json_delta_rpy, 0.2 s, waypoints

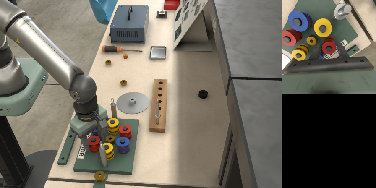R 479 -303 50, 0 0 -100, -64 -77 0, 49. Camera 726 -932 782, -10 76 -64, 99 10 -4

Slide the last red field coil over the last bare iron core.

{"arm": {"position": {"x": 0.0, "y": 0.0, "z": 1.5}, "rotation": {"roll": 0.0, "pitch": 0.1, "yaw": 0.0}, "grip": 0.51}}
